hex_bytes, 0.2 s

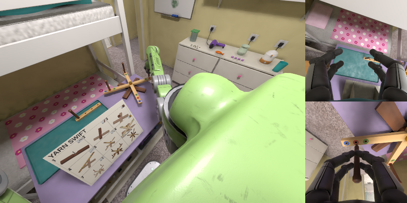R -29 580 816, -12 90 41, -94 2 -33, 0, tips 18 -9 146, 18 4 146, -18 13 147, -18 -13 147. L -652 264 217, -44 82 37, 46 -14 87, 65, tips 18 40 146, 18 -41 146, -18 -41 147, -18 41 146. Base. Head -50 52. Camera 745, 0 79 61, 100 0 0

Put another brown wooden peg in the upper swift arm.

82B7EA83B7F47D3807FF58008008008008008008008008008008008008008008008008008007B7800800800800800800800800800800800800800800800800800
